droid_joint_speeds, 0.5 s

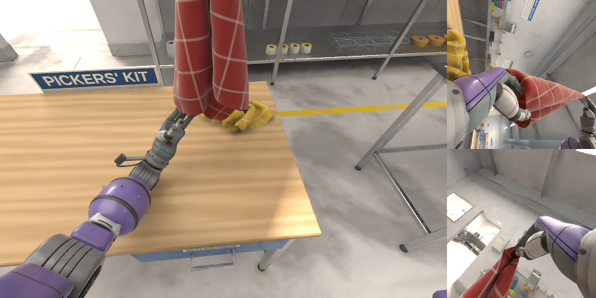R joints 140 46 -93 118 23 -48 84, 537 -25 1451, 83 32 -45, 38 26 89, 0, tips 16 42 125, 22 55 126, 6 48 123, -12 47 122. L joints 42 12 -31 47 -7 73 166, 515 60 1026, -16 -59 79, -97 26 0, 40, tips 15 -20 125, 21 -74 125, 4 -74 125, -13 -75 121. Torso joints 498. Base. Head -5 52. Camera 122 -6 1385, 61 -5 -79, -9 -100 0

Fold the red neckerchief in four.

[0.00, 0.00, 0.00, 0.00, 0.00, 0.00, 0.00, 1.00, 0.000, 0.000, 0.000, 0.000, 0.000, 0.000, 0.000, 0.000, 0.000, 0.000, 0.000, 0.000, -0.09, 0.06, -0.04, 0.38, 0.04, -0.27, -0.01, 0.58, 0.000, 0.000, 0.000, 0.000, 0.000, 0.000, 0.000, 0.000, 0.000, 0.000, 0.000, 0.000, -0.001, 0.000, 0.000, 0.000, 0.00, 0.00]
